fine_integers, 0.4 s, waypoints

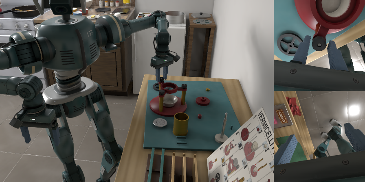R 404 -312 1014, 0 -1 -100, -72 -69 1, 96. L 293 352 992, 0 0 -100, -6 -100 0, 35. Base. Camera 1151 -480 1608, -68 53 -50, 62 78 -1
40415,-31194,101351,28796,-12271,119,9593,29344,35250,99168,31382,-912,5,3524,0,0,0

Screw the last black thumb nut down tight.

40443,-31195,101324,28796,-12271,119,9593,29339,35253,99159,28718,12708,13,3524,0,-1,1
